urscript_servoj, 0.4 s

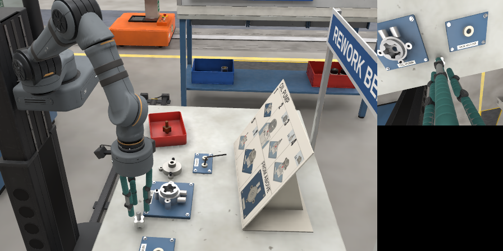R joints 80 -45 46 105 -8 35 -75, 390 -370 76, -1 1 -100, 50 -86 -1, 34. Torso joints 867. Camera 600 -1120 794, -8 85 -52, 100 9 -1
servoj([1.4021, -0.7815, 0.8045, 1.8273, -0.1478, 0.6043, -1.3079])
rq_move(188)
set_torso([0.867])

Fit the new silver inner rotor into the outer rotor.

servoj([1.4030, -0.7838, 0.8646, 1.8243, -0.1349, 0.5283, -1.2800])
